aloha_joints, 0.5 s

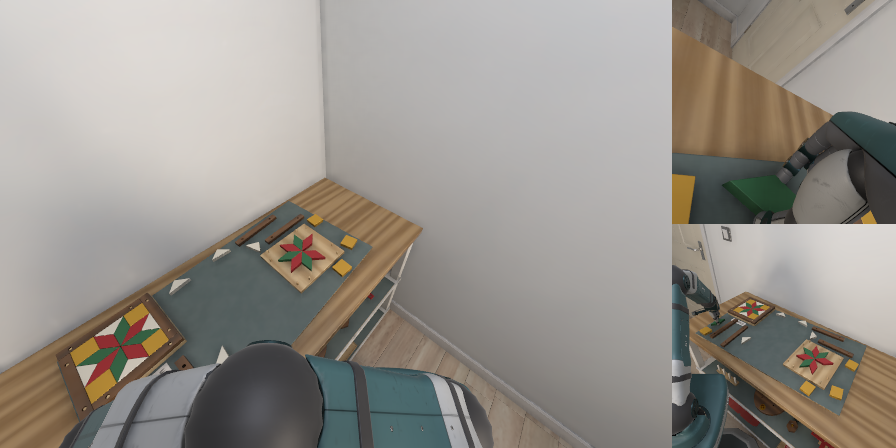R joints -96 38 96 9 -11, -12 632 27, 11 3 -99, -25 97 0, 18, tips 14 23 124, 15 68 126, 7 43 69. Torso joints 546. Base. Camera 21 178 680, 71 4 -71, 6 -100 0
[-1.671, 0.666, 1.667, 0.150, -0.191, 0.19, 0.014, 0.023, 0.124, 0.015, 0.068, 0.126, 0.007, 0.043, 0.069, 0.546, 0.000, 0.000, 0.000]

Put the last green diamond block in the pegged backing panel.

[-1.652, 0.663, 1.682, 0.141, 0.150, 0.03, 0.015, 0.028, 0.124, 0.015, 0.063, 0.125, 0.007, 0.043, 0.069, 0.545, 0.000, 0.000, 0.000]
